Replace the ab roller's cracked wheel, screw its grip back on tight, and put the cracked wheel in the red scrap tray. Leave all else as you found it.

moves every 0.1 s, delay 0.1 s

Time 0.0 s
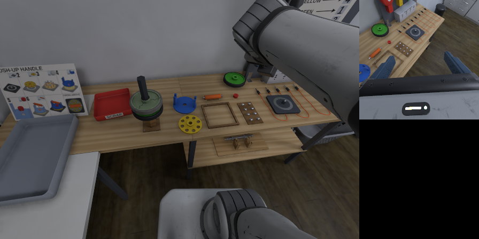C551 R570562346562562548572480433110e542520225

hold
B504500503
B513500510
B525500520
B535501532
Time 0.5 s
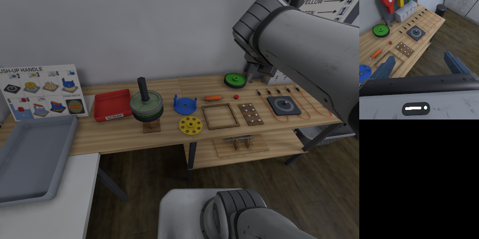C551 R570562346562562548572480433110e542520226

R499501503 B541501540
B544501546
B543501546
B537501544
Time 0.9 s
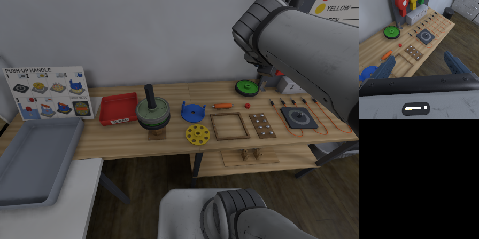C551 R570562346562562548572480433110e542520223

B526501538
B514502527
hold
hold
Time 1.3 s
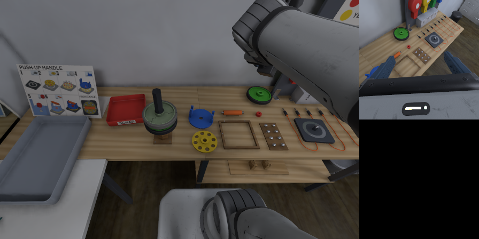C552 R570562346562562547571480433110e542520225

hold
R501500501
hold
hold
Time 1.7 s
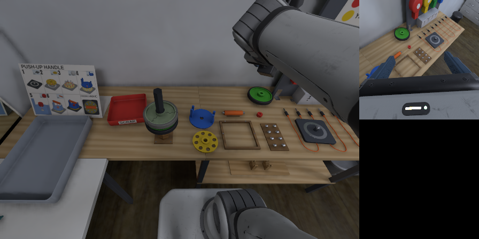C552 R570562346562562548572480433110e542520225

R488504503506507507460 B500500500
R475509508512516516460
R466512512517524522460
R464513511521529526461
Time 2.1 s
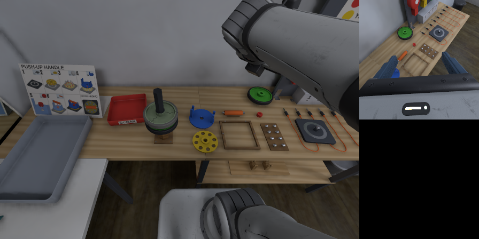C552 R563564348560566545561499421095e544519228

R464513510522532528500
R465513510521533528500
R467512510519535527500
R469511509518536526500
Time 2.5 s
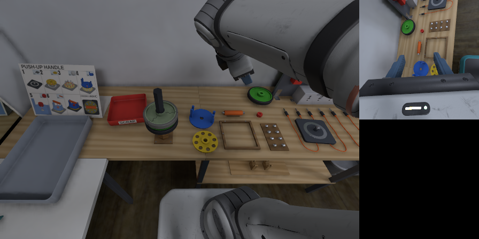C551 R546571353551576539502544410061e546515242

R470511509518537525500
R470511508517538525500
R471510508515539524500
R472510508514540523500
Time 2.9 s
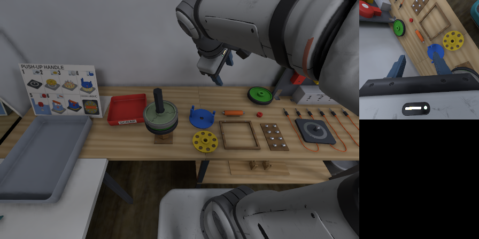C551 R535575356544584533446554435061e545514250

R472510508514540522500
R472510507513541521500
R472509507511542520500
R472509508510543520500
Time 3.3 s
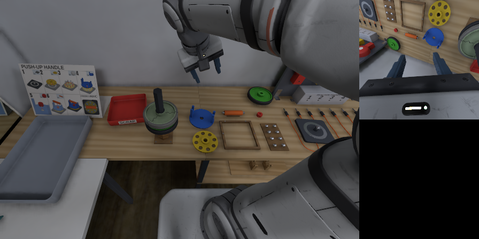C551 R522579359534590526408537492061e541512259

R472510508509544519500
R471509507508544518500
R470509507506544516500
R470510508505545516500
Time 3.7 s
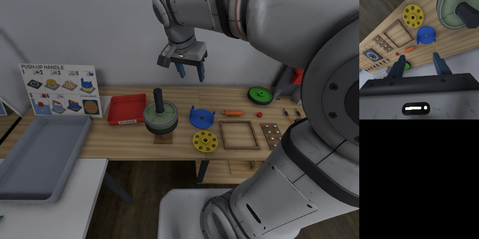C551 R510583362524595518417510555061e537512268

R470510508504546515500
R469510508503546514500
R467511509501546513500
R465511509500546512500
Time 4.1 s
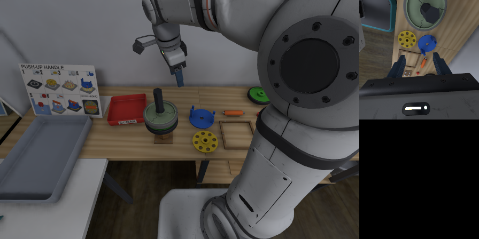C551 R497587365513599510471495596061e532513277

R464511510499546511500
R463511510498543509500
R468510509498535507500
R475508507498525505500
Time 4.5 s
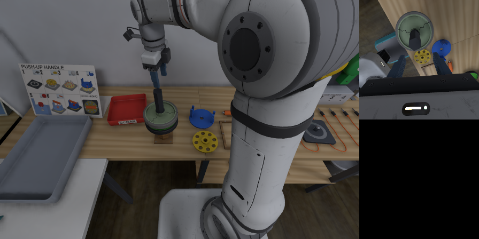C551 R481592370503600502536497593061e526516288

R487503503499513503500
hold
hold
R501500500
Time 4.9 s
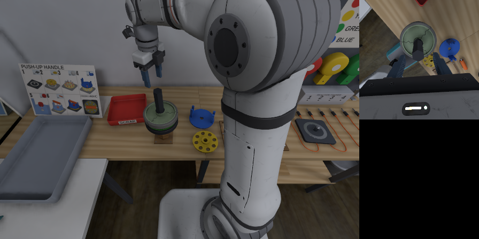C551 R476594371500600500551500586061e523517292

hold
hold
R504510495
R507522492
R506532493499499500500
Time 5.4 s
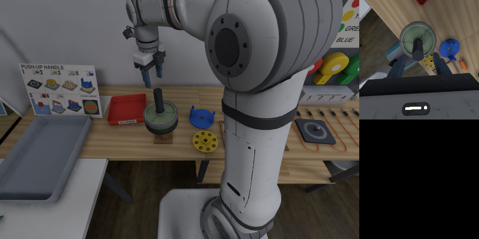C552 R477595370500600500551500586061e523517292

R503537496
R501534498
R501526499
R501517499
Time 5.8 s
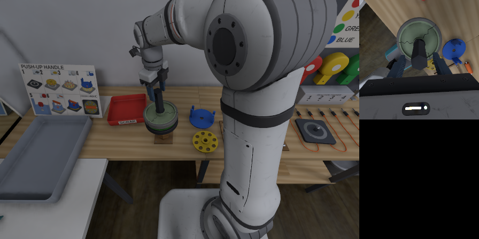C552 R479611368500600499550501586061e522518294

R500511500
R500505500
hold
R500500500
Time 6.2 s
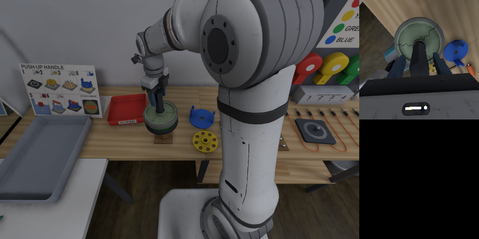C552 R479615368500600499550501586061e522518295

R500500500500500501460
R500500500500500500460
R500499500500500500460
R499500500500499500460
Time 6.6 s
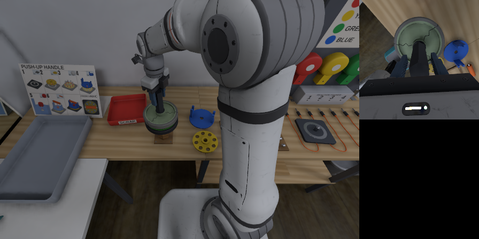C551 R479615368500600499550501586043e522518295

R500500500500500500460
R500500500500500500467
hold
hold
R500500500500478500500
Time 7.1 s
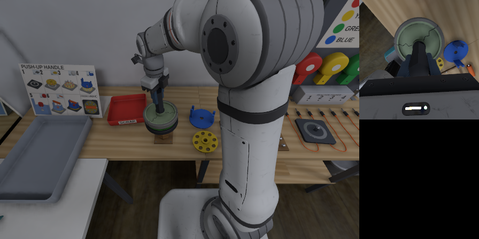C551 R479615368500600499550501587032e522518295

R500500500500456500500
R500500499500447500500
R500500499500446500500
R500500500500446500500
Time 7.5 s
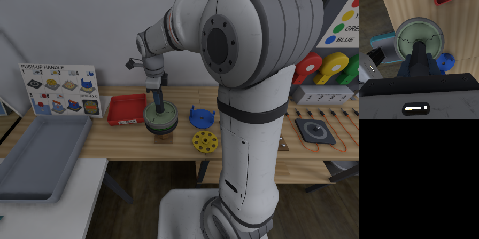C551 R479615368500600499501501600032e522518295

R500500500500447500500
R500500500500447500500
R500500500500447500500
R500500500500447500500
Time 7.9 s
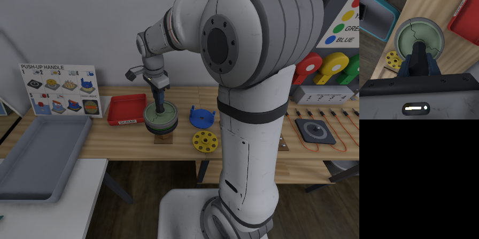C551 R479615368500600499429501571032e522518295

R500500500500447500500
R500500500500447500500
R500500500500447500500
R500500500500447500500
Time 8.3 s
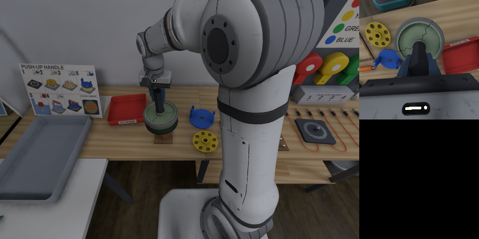C551 R479615368500600499401500490032e522518295

R499500500500447500500
R499500500500447500500
R499500500500447500500
R499500500500447500500
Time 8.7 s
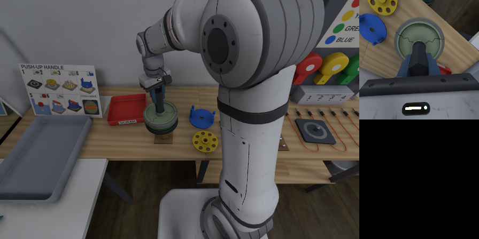C551 R479615368500600499430499429032e521518295

R499500500500447500500
R499500500500447500500
R499500499500447500500
R499500499500447500500
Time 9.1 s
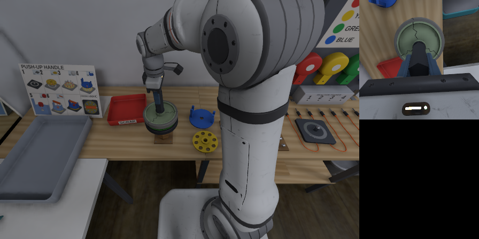C551 R479615368500600499501499400032e521518295

R499500499500447500500
R499500499500447500500
R500500499500447500500
R500500499500446500500
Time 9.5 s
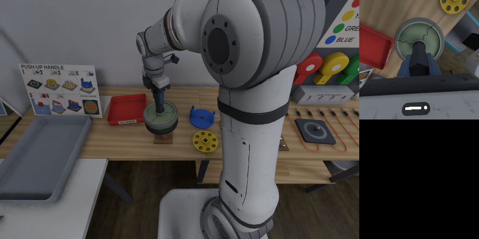C552 R479615368500600499579500438032e522518295

R500500499500446500500
R500500499500447500500
R500500499500451500500
R500500500500469500500
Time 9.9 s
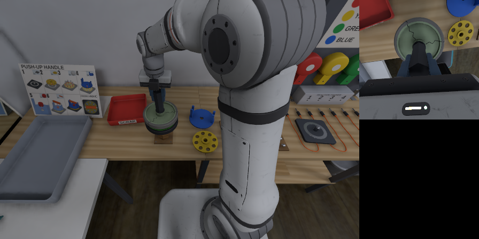C552 R479615368500600499600500503032e522518295

hold
R500500500500498500500
hold
hold
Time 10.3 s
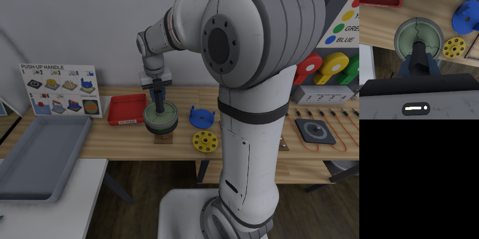C551 R479615368500600499595501531032e522518295

R500500499500500500513
hold
hold
hold
R500499500500504500500
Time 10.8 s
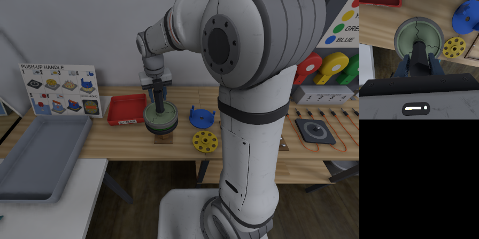C551 R479615368500600499595501531045e522518295

R500499500500523500500
R500500500500542500500
R500500500500552500500
R500500500500554500500
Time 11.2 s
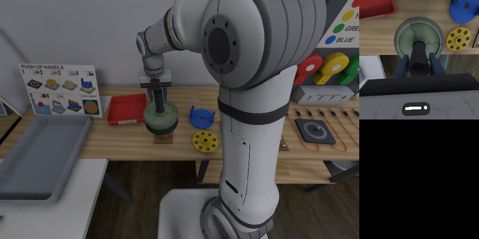C551 R479615368500600499600500499045e522518295

R500500500500554500500
R500500500500554500500
R500500500500554500500
R500500500500554500500
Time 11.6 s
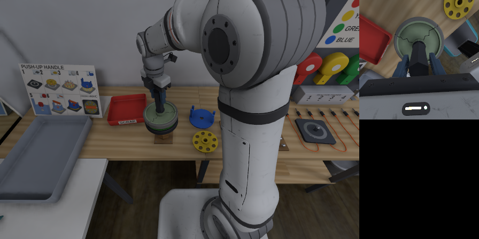C551 R479615368500600499568500427045e522518295

R500500500500554500500
R500500500500553500500
R500499500500553500500
R500499500500554500500
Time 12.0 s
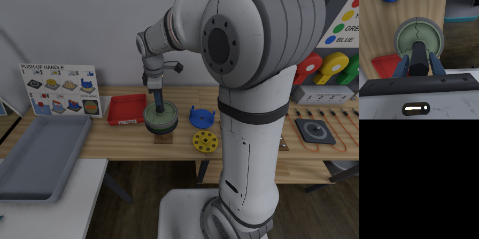C551 R479615368500600499495499400045e522518295

R500500500500554500500
R500500500499554500500
R500500500500554500500
R500500500500554500500
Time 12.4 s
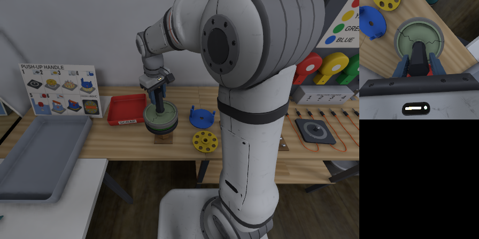C551 R479615368500600499424499435045e522518295

R500500499500554500500
R500500500500554500500
R500500500500554500500
R500500500500554500500
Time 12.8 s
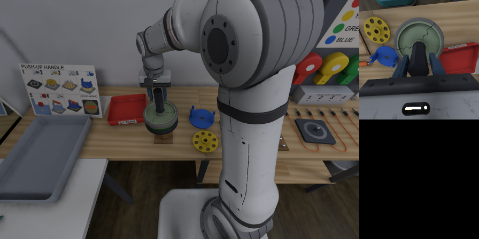C551 R479615368500600499402500519045e522518295

R500500500500554500500
R500499500500554500500
R500499500500554500500
R501500500500553500500
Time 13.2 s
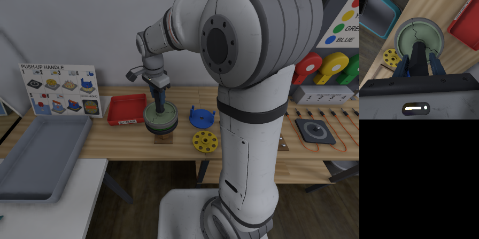C551 R479615368500600499438501578045e521519295

R500500500501553500500
R500500500501550500500
R500500499500532500500
hold
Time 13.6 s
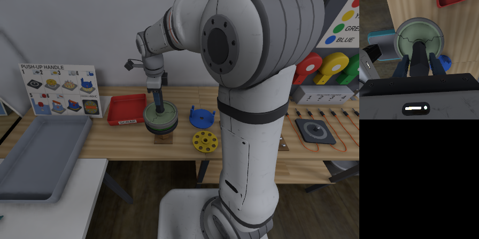C551 R479615368500600499517501599045e522518295

R500500500500502500500
hold
hold
R500499500500499500460
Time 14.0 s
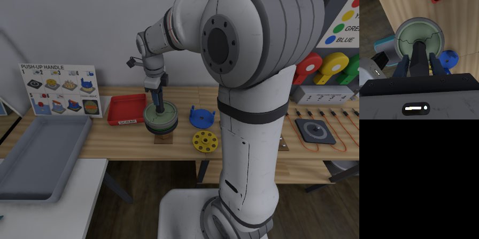C551 R479615368500600499522501598045e522518295

R500499500500500500460
R500500500500500500460
R500500500500500500465
hold
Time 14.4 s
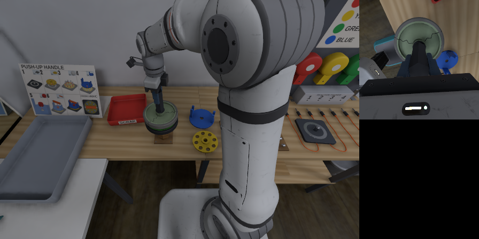C551 R479615368500600499521501598032e522518295

hold
R500500500500496500500
R500500500500477500500
R500500500500458500500
R500500500500448500500
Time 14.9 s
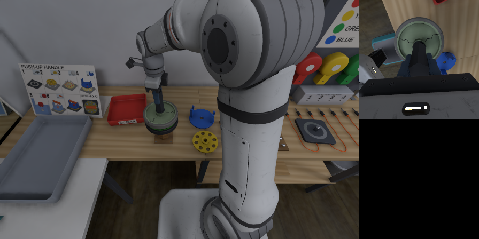C551 R479615368500600499499501600032e522518295

R500500500500446500500
R500500500500446500500
R500500500500446500500
R500500500500446500500
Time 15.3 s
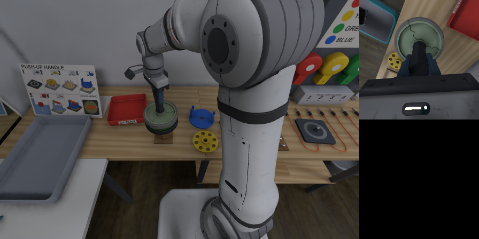C551 R479615368500600499427501569032e522518295

R500500500500446500500
R500500500500446500500
R500500500500446500500
R500500500500446500500
